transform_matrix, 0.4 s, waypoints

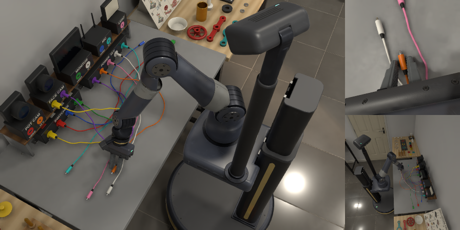R 375 326 16, -1 50 -87, 100 3 0, 20. Base. Camera -123 783 1320, 26 -50 -83, -88 -47 0
matrix: -0.022 1.000 -0.015 0.375 0.867 0.026 0.498 0.326 0.498 -0.002 -0.867 0.016; gripper: 0.020
base: 0.000 0.000 0.000

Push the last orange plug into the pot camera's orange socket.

matrix: -0.021 1.000 -0.014 0.375 0.867 0.025 0.498 0.326 0.498 -0.002 -0.867 0.015; gripper: 0.000
